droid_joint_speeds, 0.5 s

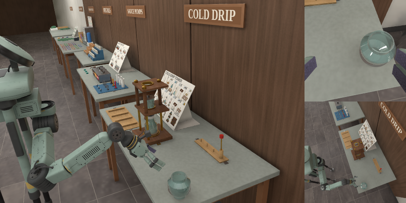R joints 100 73 -66 104 -107 72 5, 690 -428 173, 70 -12 -70, -15 -99 2, 120. Torso joints 601. Base. Camera 347 -1337 854, 32 87 -38, 93 -37 -7

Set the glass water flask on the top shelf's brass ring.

[0.05, -0.18, -0.05, -0.22, -0.10, -0.25, -0.19, 0.00, 0.000, 0.000, 0.000, 0.000]
